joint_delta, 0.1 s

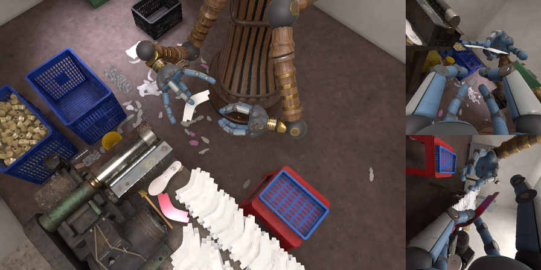R joints 74 20 -31 125 87 -90 -5, 599 -391 925, 71 67 -21, 50 -27 82, 0, tips 0 -8 178, 116 0 177, -1 9 178, -116 0 177. L joints -49 104 132 83 -57 -110 35, 642 -256 875, -28 -94 -21, -17 -16 97, 44, tips 0 31 179, 32 0 179, 0 -32 179, -32 0 179. Torso joints 124. Camera 1117 -350 1846, -37 0 -93, 0 100 0

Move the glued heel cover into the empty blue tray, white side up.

R490462491455488500452500t500506496i501500499m500490494r499500499 L500501511492498509500501i500500500m500500500r499500500
